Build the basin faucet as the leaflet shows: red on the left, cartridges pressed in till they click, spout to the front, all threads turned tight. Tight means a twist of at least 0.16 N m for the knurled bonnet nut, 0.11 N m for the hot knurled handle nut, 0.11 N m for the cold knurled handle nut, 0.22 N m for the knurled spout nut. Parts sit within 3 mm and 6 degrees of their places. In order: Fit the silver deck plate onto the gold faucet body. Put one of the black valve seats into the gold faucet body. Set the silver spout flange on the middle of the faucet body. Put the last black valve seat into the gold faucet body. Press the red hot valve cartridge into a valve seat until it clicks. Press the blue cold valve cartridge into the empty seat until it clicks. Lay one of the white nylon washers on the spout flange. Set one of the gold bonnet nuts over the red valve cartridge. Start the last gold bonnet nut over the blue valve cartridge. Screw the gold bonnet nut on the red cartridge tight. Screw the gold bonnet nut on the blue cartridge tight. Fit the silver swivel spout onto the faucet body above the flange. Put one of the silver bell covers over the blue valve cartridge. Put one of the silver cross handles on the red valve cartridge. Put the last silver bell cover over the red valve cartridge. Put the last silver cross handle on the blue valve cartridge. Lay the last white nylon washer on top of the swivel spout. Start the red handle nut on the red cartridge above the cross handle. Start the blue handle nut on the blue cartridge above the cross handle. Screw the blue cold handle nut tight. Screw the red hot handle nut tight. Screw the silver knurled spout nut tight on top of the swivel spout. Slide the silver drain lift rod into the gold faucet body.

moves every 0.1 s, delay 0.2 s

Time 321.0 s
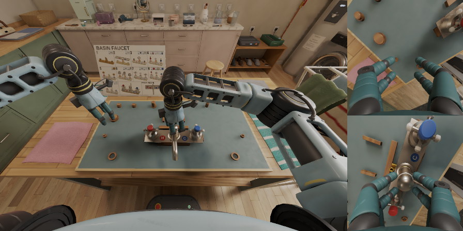C551 R497604321501600500553500415030t519477631i519523631m481523631r481477631e571559306 L427592326500600500578500438040t518528632i519472631m481472631r481528631e377546269 E500551

R501499499500430500500
R501499499500430500500
R501500499500430500500
R501500499500431501500
R502499499500431501500
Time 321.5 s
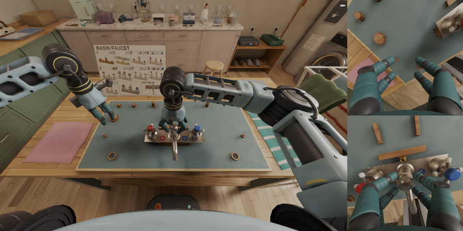C551 R497604321501600500600499492030t519477631i519523631m481523631r481477631e571558306 L427592326500600500578500438040t518528632i519472631m481472631r481528631e377546269 E500551

R502499499500430501500
R501499499500430500500
R501500499500430500500
R501500499500430500500
R501500499500431500500
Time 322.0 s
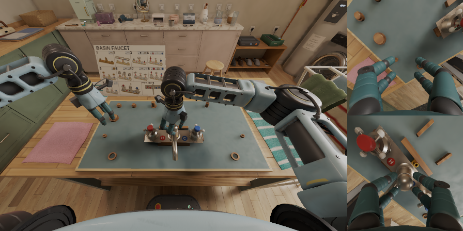C551 R497604321500600500557500582030t519477631i519523631m481523631r481477631e572557306 L427592326500600500578500438040t518528632i519472631m481472631r481528631e377546269 E500551

R501499499500431500500
R501499499500430500500
R501499499500430500500
R501499499500430500500
R501500499499431500500t500502500i500498500m500498500r500502500
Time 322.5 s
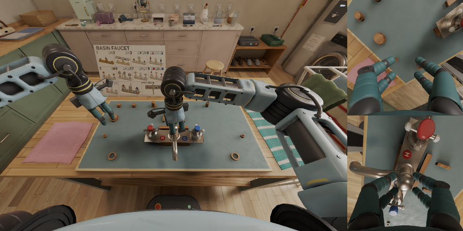C551 R497604321500600500449500586030t519477631i519523631m481523631r481477631e572556306 L427592326500600500578500438040t518528632i519472631m481472631r481528631e377546269 E500551

R501500499499445500500t500509500i500491500m500491500r500508500
R501500499500467500500t500505499i500492498m500492498r500508498
Rt500505500i500494500m500494500r500506500
Rt500505500i500495500m500495500r500505500
Ri500501500r500499500
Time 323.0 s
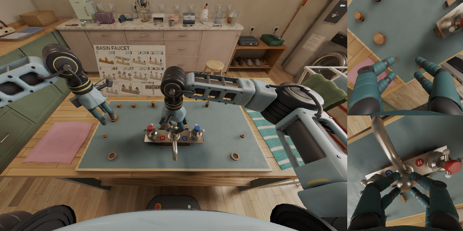C551 R497604321500600500406500534018t519483631i519517631m481517631r481483631e572556306 L427592326500600500578500438040t518528632i519472631m481472631r481528631e377546269 E500551

Rt500502499i500497499m500498499r500503499
Rt500507497i500487495m500489495r500512495
Rt500512494i500478490m500480490r500521491
Rt500515493i500475488m500477489r500524489
Rr500522489
R501498498500514500500t499513494m500481490r500520490
